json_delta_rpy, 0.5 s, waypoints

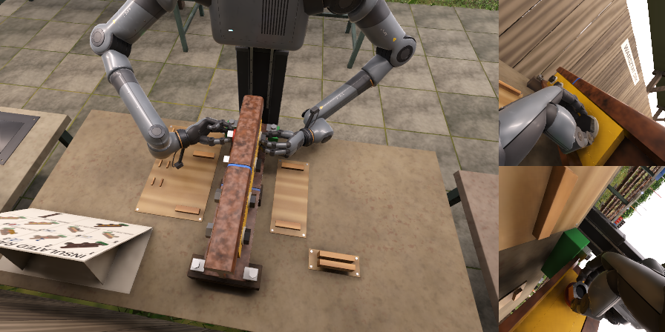R 327 -64 112, 0 100 0, -98 0 -19, 30, tips 16 22 123, 25 69 124, 6 69 124, -14 43 56. L 331 63 115, 0 -100 -1, -96 0 -26, 30, tips 18 -23 124, 26 -70 125, 6 -70 125, -14 -43 56. Base. Camera 840 87 795, -51 -8 -86, -15 99 0

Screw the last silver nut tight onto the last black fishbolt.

{"right": {"position": {"x": 0.4, "y": 1.1, "z": -1.4}, "rotation": {"roll": -0.2, "pitch": -2.3, "yaw": -0.1}, "grip": 0.34, "thumb": {"thumb_x": -0.1, "thumb_y": -1.4, "thumb_z": 0.1}, "index": {"index_x": 0.0, "index_y": 1.1, "index_z": 0.1}, "middle": {"middle_x": 0.0, "middle_y": 1.1, "middle_z": 0.1}, "ring": {"ring_x": 0.1, "ring_y": 0.0, "ring_z": -0.1}}, "left": {"position": {"x": 0.7, "y": -2.0, "z": 0.5}, "rotation": {"roll": -0.1, "pitch": 2.5, "yaw": -0.1}, "grip": 0.34, "thumb": {"thumb_x": -0.1, "thumb_y": 1.1, "thumb_z": 0.0}, "index": {"index_x": 0.0, "index_y": -1.1, "index_z": 0.0}, "middle": {"middle_x": 0.0, "middle_y": -1.0, "middle_z": -0.2}, "ring": {"ring_x": 0.2, "ring_y": -0.1, "ring_z": 0.0}}}
